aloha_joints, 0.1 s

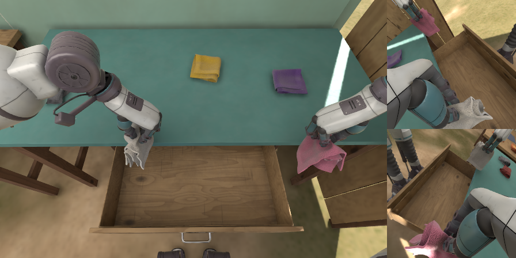R joints 12 92 -5 132 101 -63 -54, 413 -365 965, 0 -24 -97, 0 97 -24, 5, tips 21 36 154, 30 61 154, 6 64 156. L joints 78 62 -68 137 82 -73 -20, 427 153 959, 1 23 -97, 1 97 23, 4, tips 20 -39 154, 31 -63 155, 5 -63 155. Torso joints 491. Base. Head 0 60. Camera 175 1 1440, 50 0 -87, 0 -100 0
[1.368, 1.084, -1.191, 2.394, 1.425, -1.278, -0.349, 0.03, 0.020, -0.039, 0.154, 0.031, -0.063, 0.155, 0.005, -0.063, 0.155, 0.211, 1.609, -0.091, 2.297, 1.755, -1.096, -0.935, 0.04, 0.021, 0.036, 0.154, 0.030, 0.061, 0.154, 0.006, 0.064, 0.156, 0.491, 0.000, 0.000, 0.000, 0.001, 1.052]

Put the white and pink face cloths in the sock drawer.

[1.358, 1.124, -1.188, 2.404, 1.437, -1.265, -0.377, 0.00, 0.023, -0.064, 0.146, 0.029, -0.050, 0.150, 0.007, -0.056, 0.152, 0.310, 1.507, -0.140, 2.317, 1.691, -1.192, -0.884, 0.00, 0.024, 0.061, 0.147, 0.029, 0.049, 0.149, 0.007, 0.054, 0.151, 0.490, 0.000, 0.000, 0.000, 0.001, 1.055]
